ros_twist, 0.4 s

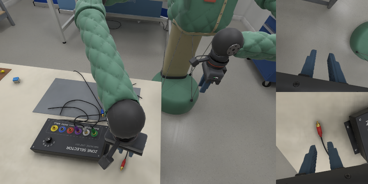R 914 -522 51, 0 0 -100, -36 -93 0, 24. L 675 -201 106, 0 0 -100, -98 19 0, 26. Camera 1092 -519 556, -65 7 -75, 5 100 5

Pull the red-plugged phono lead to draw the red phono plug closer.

right_twist: {linear: {x: -0.003, y: 0.001, z: -0.083}, angular: {x: 0.00, y: 0.00, z: 0.00}}
right_gripper: {position: 0.026}
left_twist: {linear: {x: 0.000, y: 0.000, z: 0.000}, angular: {x: 0.00, y: 0.00, z: 0.00}}
left_gripper: {position: 0.026}
